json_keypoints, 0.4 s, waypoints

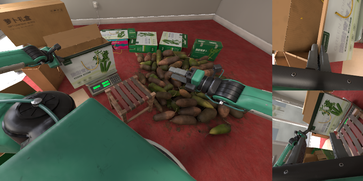R 509 147 511, 7 98 -16, 46 -18 -87, 50. L 287 823 417, 58 52 -63, -16 -68 -71, 2. Camera 108 45 841, 50 40 -77, 62 -78 0
{"right": {"points": [500.4, 29.3, 530.2, 493.0, 153.6, 541.0, 525.5, 141.1, 480.3]}, "left": {"points": [217.9, 760.0, 492.3, 285.5, 815.3, 409.3, 289.0, 830.3, 425.1]}}

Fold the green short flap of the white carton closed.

{"right": {"points": [500.4, 29.3, 530.1, 493.1, 153.6, 540.9, 525.5, 141.1, 480.3]}, "left": {"points": [217.6, 759.7, 491.7, 280.7, 795.1, 387.7, 293.4, 850.1, 445.5]}}
